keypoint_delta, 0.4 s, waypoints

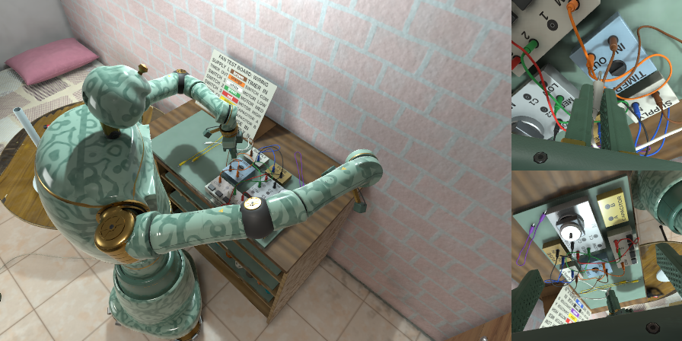R 248 771 558, -27 92 28, -73 -1 -68, 110. L -18 965 873, 15 99 -1, 8 0 100, 9. Base. Camera 1948, 6 77 63, 100 -7 0

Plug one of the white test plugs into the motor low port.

R500500500 L522526433578474476577474495 B500500500
